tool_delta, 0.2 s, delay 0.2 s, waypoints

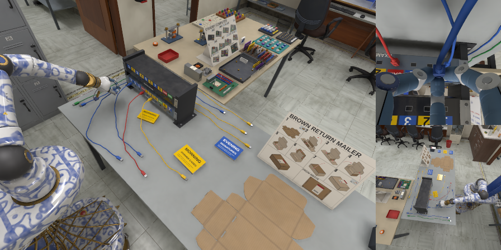R -363 819 945, 44 69 58, -52 -33 79, 6, tips 0 -13 145, 12 8 145, -5 1 146. Base. Camera 944, 6 77 64, 100 -8 0

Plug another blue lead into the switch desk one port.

R460464557507494509494t501511494i490489493m505495496
